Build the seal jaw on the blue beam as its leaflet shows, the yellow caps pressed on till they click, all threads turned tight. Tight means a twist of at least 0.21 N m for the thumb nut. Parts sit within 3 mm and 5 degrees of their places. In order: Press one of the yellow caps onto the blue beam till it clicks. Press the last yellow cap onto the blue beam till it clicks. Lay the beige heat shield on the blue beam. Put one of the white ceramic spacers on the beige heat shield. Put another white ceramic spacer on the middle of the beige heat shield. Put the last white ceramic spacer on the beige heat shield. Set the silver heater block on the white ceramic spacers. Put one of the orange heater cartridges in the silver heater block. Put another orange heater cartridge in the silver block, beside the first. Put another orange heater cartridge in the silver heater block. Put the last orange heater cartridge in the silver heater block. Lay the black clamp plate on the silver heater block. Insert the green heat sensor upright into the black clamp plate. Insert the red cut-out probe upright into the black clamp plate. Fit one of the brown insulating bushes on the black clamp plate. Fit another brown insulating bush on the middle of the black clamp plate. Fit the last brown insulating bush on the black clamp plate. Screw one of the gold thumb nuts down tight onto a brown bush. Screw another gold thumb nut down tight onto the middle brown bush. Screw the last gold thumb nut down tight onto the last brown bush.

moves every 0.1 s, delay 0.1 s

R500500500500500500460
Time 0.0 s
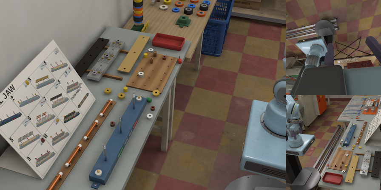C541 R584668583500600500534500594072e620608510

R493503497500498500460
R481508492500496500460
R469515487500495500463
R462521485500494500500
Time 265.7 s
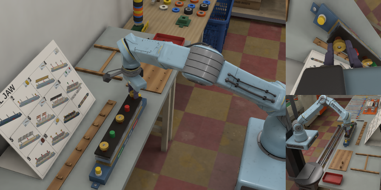C541 R489726510500600500551500414027e540652451

R507501500500554500500
R507501499500554500500
R506501498500554500500
R506501497500553500500e491527484
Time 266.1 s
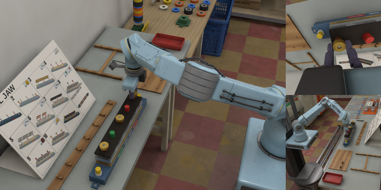C541 R492726511500600500461500408027e536660443

R505501496500554500500e491530484
R504501495500553499500e491531487
R502501495500547499500e493526490
R501501496500537500500e494525492
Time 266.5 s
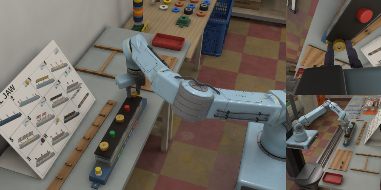C541 R494726509500600500407500464027e533672437

R501501498500521500500e495519496
hold
R500501500
hold
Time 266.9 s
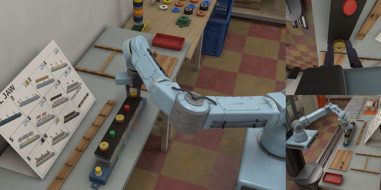C541 R494726508500600500400500498027e531679435

R500501500500498500510
R502501502500485500507
R502501505500470500500
R501500507500457500500
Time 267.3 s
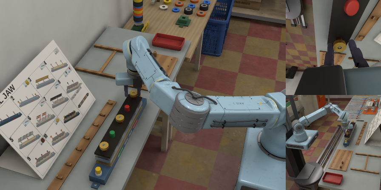C541 R494727508500600500401500489037e532678435

R498500507500449500500
R495499506500447500500
R494499505500445500500
R493500504500446500500
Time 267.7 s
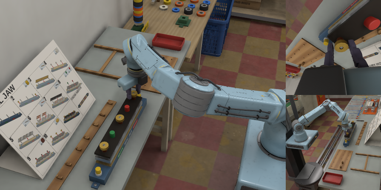C541 R494727511500600500433500426034e534667440

R492500503500445500500
R492499501500446500500
R492499499500447500500e507483515
R492499497500445500500
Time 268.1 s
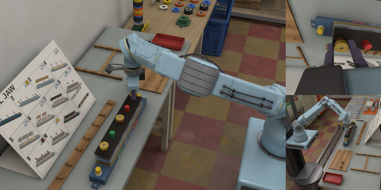C541 R490727512500600500510500400034e538656448

R493500496500445499500
R495499495500446500500
R495500493500446500500
R497500492500446500500
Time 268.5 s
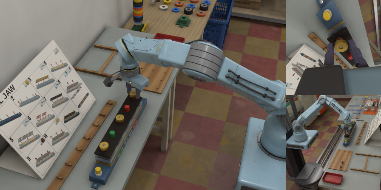C541 R487727510500600500580500440034e541648455

R498500493500446500500e509487513
R500500493500446500500e509488512
R502500492500446499500
R504500492500445500500
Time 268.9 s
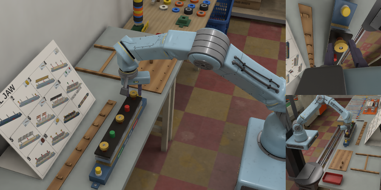C541 R486727507500600500598500518034e545642461

R505500493500446500500
R506500494500446500500
R507500496500445500500
R507499498500446500500
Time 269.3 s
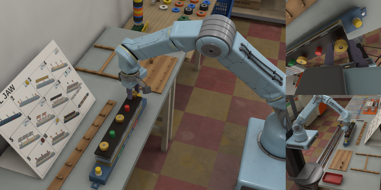C541 R489727504501600500552500585034e551636468

R508499499500445500500e510491515
R508500500500445500500
R508501502500445500500
R507500505500445500500
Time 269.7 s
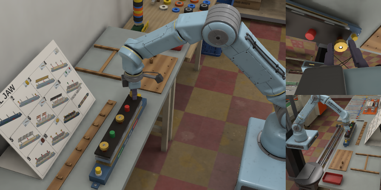C541 R492727503501600500472500596034e555632475

R506499506500445500500
R505500506500446500500
R504500507500445500500
R502500508500446500500
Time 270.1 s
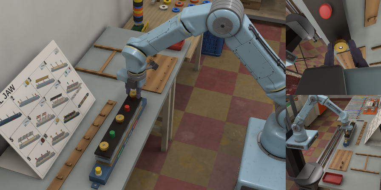C541 R495727506501600500410501544034e559630485

R500500508499445500500e505502518
R498500508499445500500
R497500507500447500500
R496500505500455500500
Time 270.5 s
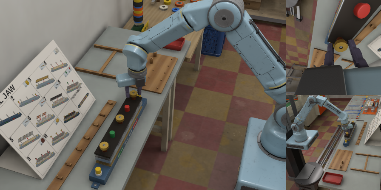C541 R495727509501600500407501463034e561631493

R495500503500464500500
R497500501500479500500
R499500500
hold
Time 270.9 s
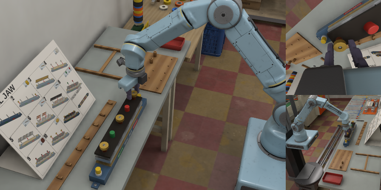C541 R493727511501600500439500421034e561633498

hold
R501500498500515500483
R503500497500531500500
R503500495500544500500
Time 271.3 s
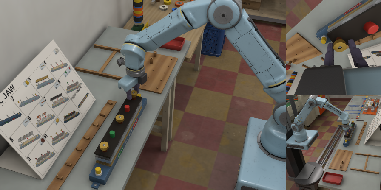C541 R493727511501600500437500422034e561633498

R503500494500552500500
R502500494500554500500
R501500493500555500500
R499500494500555500500
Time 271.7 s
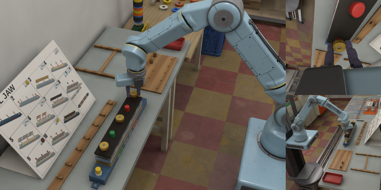C541 R494727508501600500402501480027e560631491

R498500494500555500500
R497500494500555500500
R496500495500555500500
R495500496500555500500
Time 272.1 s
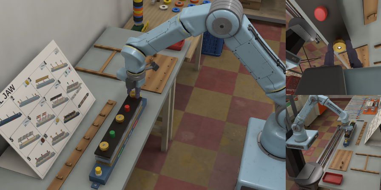C541 R493727505501600500426501568027e558631483

R494500498500555500500
R493500499500556500500
R493500500500556500500e488509479
R493500502500556500500
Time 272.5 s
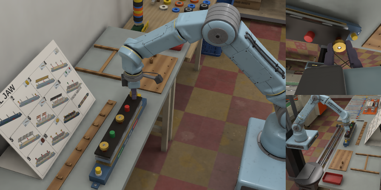C541 R491727504500600500500500600027e554633475

R494500503500555500500
R495500505500555500500
R495500506500556500500
R497500506500555500500
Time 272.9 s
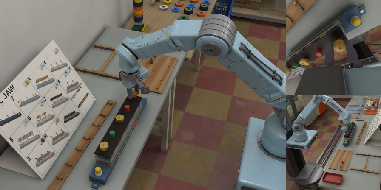C541 R488727505500600500575500566027e549638467

R498500507500555500500
R500500507500554500500e488515483
R501500507500555500500
R502500507500555500500
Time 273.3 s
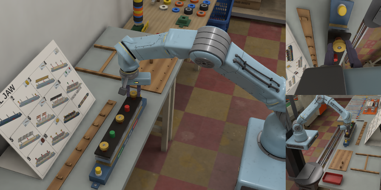C541 R487727508500600500600500499027e545643460

R504500507500555500500
R505500506500556500500
R506500505500556499500
R507500503500554500500
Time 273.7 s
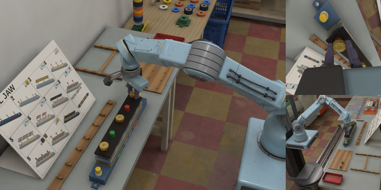C541 R489727510500600500557500418027e541650453

R507500502500554500500e490521482
R507500500500555500500
R507500499500556500500
R507500498500555500500
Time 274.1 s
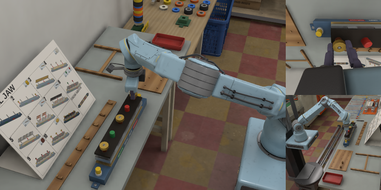C541 R491727511500600500477500403027e537658445

R506500496500555500500
R505500495500555500500
R504500495500554499500e492530486
R502500495500547499500e492530490
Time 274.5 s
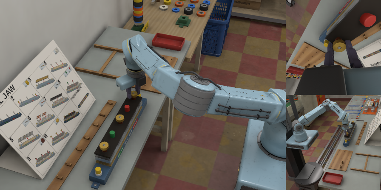C541 R494727509500600500412500452027e534669438

R501500496500538499500e492533492
R501500498501521500500e494524495
hold
R500500500
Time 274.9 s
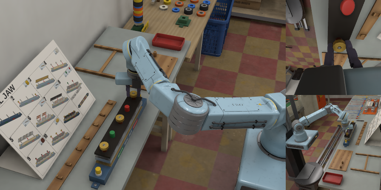C541 R494727508500600500400500503027e531681435

R500500500500500500500
hold
R501500500500497500510
R502500502500485500507e500498502
R503500504500470500500
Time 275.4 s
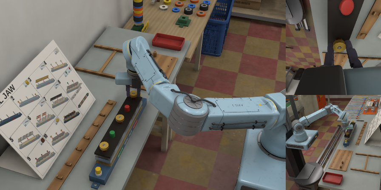C541 R494727508500600500400500504027e531681434

R501500506500457500500
R498500507500448500500
R496500508500445500500
R494500506500445500500
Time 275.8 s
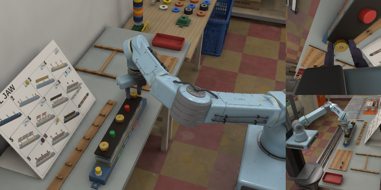C541 R494727510500600500416500446034e532673437

R493499504500444500500e507476515
R492499503500445500500e506479515
R492500501500446500500
R492500500500445500500
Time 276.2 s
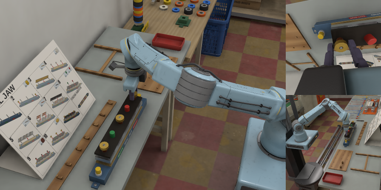C541 R491727512501600500484500401034e535662444

R492500498500445500500
R493499496500445500500
R494499494500445500500
R495499494500446500500e508485514
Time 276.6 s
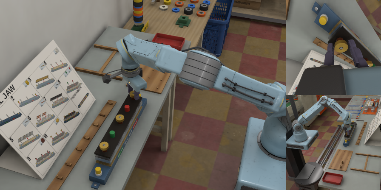C541 R488727511501600500563500422034e539653451

R496500493499445500500e509486513
R498500492500445500500
R500500492500444500500
R501500492500445500500
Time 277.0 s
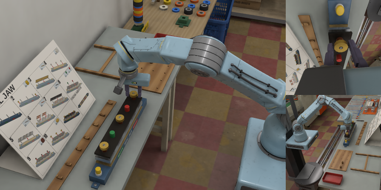C541 R487727508500600500599500484034e543646457

R503500493500446500500
R505499493500445500500
R506499494500444500500
R507500496500445500500e511488513
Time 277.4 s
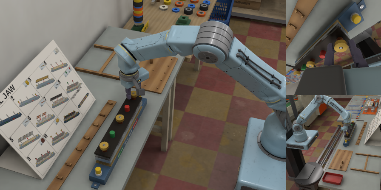C541 R488727505500600500571500570034e548639464

R507500497500445500500
R508500498500445500500
R509500501500445500500
R508500502500445500500
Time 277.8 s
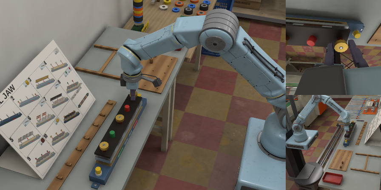C541 R491727503501600500495500600034e553634471

R507500504500445500500
R506499506500446500500
R505500507500445500500
R504500507500445500500e507498518
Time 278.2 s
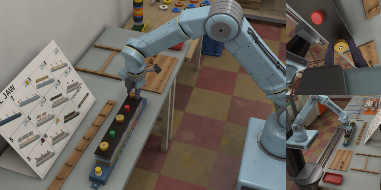C541 R494727505501600500423501563034e557631481

R502500508500445500500e506499518
R500500508499445500500e505501520
R498500509499444500500e505503521
R497500507500446500500
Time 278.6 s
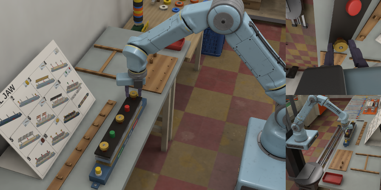C541 R495727508501600500400501495034e560631489

R496500504500453500500
R495501502499462500500e503506520
R497501501499479500500e502504516
R499500501500494500500
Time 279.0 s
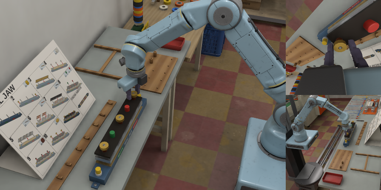C541 R493727510501600500436500424034e561633498

hold
R500500500
R500500500500503500483
R501500498500515500500
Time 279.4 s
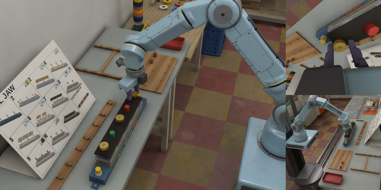C541 R493727511501600500440500420034e561633499

R502500497500530500500
R503500495500543500500
R503500495500552500500
R502500494500555500500
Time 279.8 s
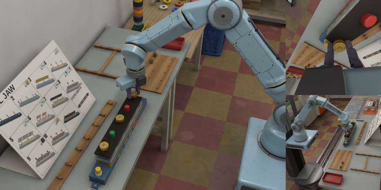C541 R493727510501600500418500443027e561632495

R501500494500555500500
R499500493500556500500
R498500494501556500500
R497500495500555499500e492502477
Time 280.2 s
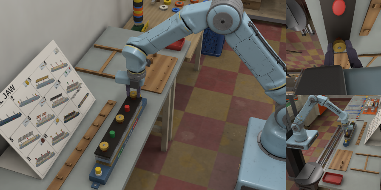C541 R494727507500600499405500532027e559631487

R496500495500554499500
R495500496500555499500
R494500498500555499500
R494500499500555499500
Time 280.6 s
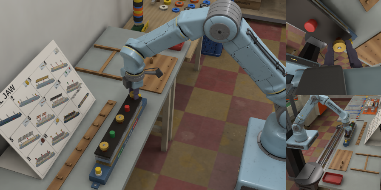C541 R492727504500600500460500592027e556632478

R493500500500555500500
R494500502500555500500
R494500503500555500500e488512481
R495500505500555499500e487513481
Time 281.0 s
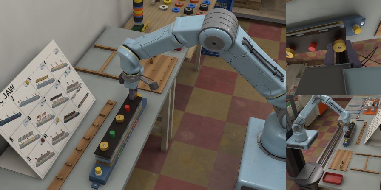C541 R489727504500600500542500591027e552635470

R496500506500555500500
R497500506500556500500
R498500507500556500500
R500500507500554500500
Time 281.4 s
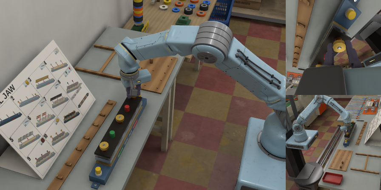C541 R488727506500600500592500539027e547641463

R501500507500555500500
R502500507500555499500e489517483
R504500506500554499500e489518483
R505500505500555500500e490518483
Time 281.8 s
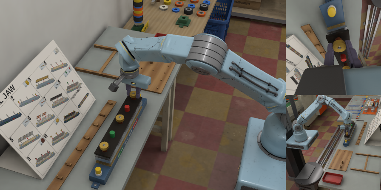C541 R488727509500600500586500449027e542647456

R506500504500555500500
R507500503500555499500
R507500502500554499500
R507500500500555500500
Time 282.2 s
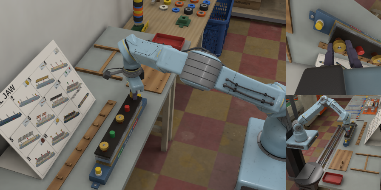C541 R490727511500600500529500404027e538654449

R507500499500555500500
R506500498500555499500e491527482
R506500496500554499500
R505500495501555499500
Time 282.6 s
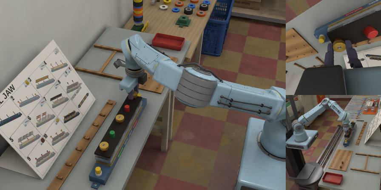C541 R493727510500600500440500420027e535664441

R504500495501554499500
R502500495500547499500
R501500496500538499500e492533492
R501500498501522500500e493527496
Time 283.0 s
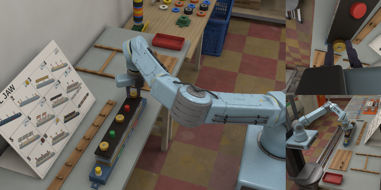C541 R494727508500600500401500486027e532676436

hold
R500500500
hold
R501500500500497500510
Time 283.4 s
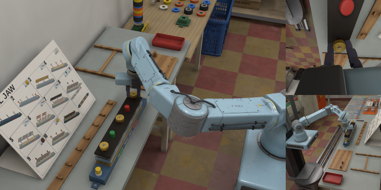C541 R494727507500600500400500506027e530682434

R502500502500485500507
R503500505500470500500
R501500506500457500500
R498500507500448500500
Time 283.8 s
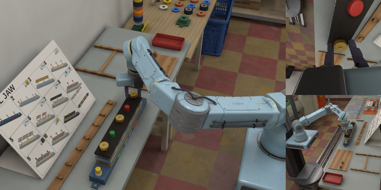C541 R495727508500600500401500490034e531678435

R495500507500446500500
R494499506500446500500
R493499504500445500500e507477514
R492499503500445501500e507479514
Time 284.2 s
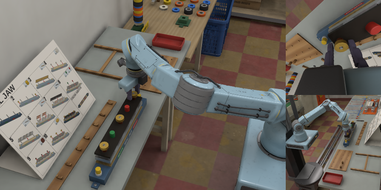C541 R493728511501600500445500416034e534666442

R492500501500444500500
R492500500500445500500
R492500498500446500500
R493500496500445500500
